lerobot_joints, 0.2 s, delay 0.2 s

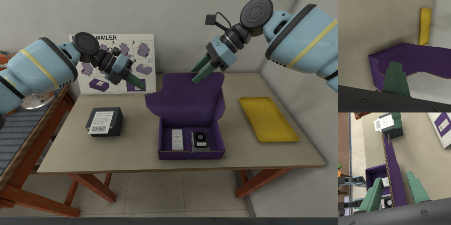R joints 110 31 -75 74 116 -77 -47, 581 -87 274, -6 65 -76, 100 1 -8, 45. L joints 102 32 -77 68 121 -69 11, 610 102 206, -3 -74 -67, -28 -64 71, 0. Torso joints 443. Base. Head 0 49. Camera 171 0 552, 66 0 -75, 0 -100 0
{"right_j1.pos": 109.7, "right_j2.pos": 31.4, "right_j3.pos": -75.4, "right_j4.pos": 74.4, "right_j5.pos": 116.4, "right_j6.pos": -77.5, "right_j7.pos": -46.8, "right_grip.pos": 41, "left_j1.pos": 102.3, "left_j2.pos": 32.3, "left_j3.pos": -77.2, "left_j4.pos": 68.0, "left_j5.pos": 121.1, "left_j6.pos": -69.3, "left_j7.pos": 11.0, "left_grip.pos": 0, "t1.pos": 442.5, "forward.pos": 0.0, "left.pos": 0.0, "turn_left.pos": 0.0, "pan.pos": 0.0, "tilt.pos": 48.6}

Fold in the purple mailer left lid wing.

{"right_j1.pos": 109.6, "right_j2.pos": 25.9, "right_j3.pos": -75.3, "right_j4.pos": 71.1, "right_j5.pos": 115.2, "right_j6.pos": -76.8, "right_j7.pos": -44.4, "right_grip.pos": 2, "left_j1.pos": 99.3, "left_j2.pos": 31.3, "left_j3.pos": -79.2, "left_j4.pos": 69.1, "left_j5.pos": 120.1, "left_j6.pos": -63.0, "left_j7.pos": 25.7, "left_grip.pos": 0, "t1.pos": 442.5, "forward.pos": 0.0, "left.pos": -0.1, "turn_left.pos": 0.0, "pan.pos": 0.0, "tilt.pos": 48.7}
